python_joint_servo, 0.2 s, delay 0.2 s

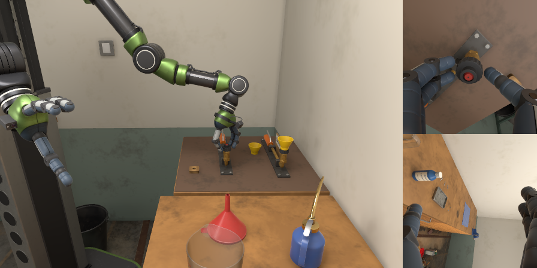R joints 15 -21 137 -1 -81 0, 486 -342 382, 93 -27 -24, 23 -7 97, 126, tips 0 -75 146, 12 74 147, -12 74 147. L joints 16 29 49 23 -105 44, 575 321 111, 5 9 -100, -52 -85 -10, 39, tips 0 28 145, 12 -28 147, -12 -28 147. Torso joints 829. Base. Camera 876 -668 582, -35 86 -38, 93 38 -1
right.servo_j([0.269, -0.359, 2.397, -0.009, -1.410, 0.007])
right.gripper.move(0.126)
right.move_thumb(0.000, -0.075, 0.146)
right.move_index(0.012, 0.074, 0.147)
right.move_middle(-0.012, 0.074, 0.147)
left.servo_j([0.271, 0.513, 0.859, 0.406, -1.825, 0.759])
left.gripper.move(0.039)
left.move_thumb(0.000, 0.028, 0.145)
left.move_index(0.012, -0.028, 0.147)
left.move_middle(-0.012, -0.028, 0.147)
torso.move(0.829)
base.move(0.000, 0.000, 0.000)

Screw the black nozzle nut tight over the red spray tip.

right.servo_j([0.272, -0.358, 2.396, -0.005, -1.411, 0.006])
left.servo_j([0.303, 0.347, 1.118, 0.614, -1.386, 1.655])
left.move_thumb(0.000, 0.027, 0.145)
left.move_index(0.012, -0.027, 0.146)
left.move_middle(-0.012, -0.028, 0.146)
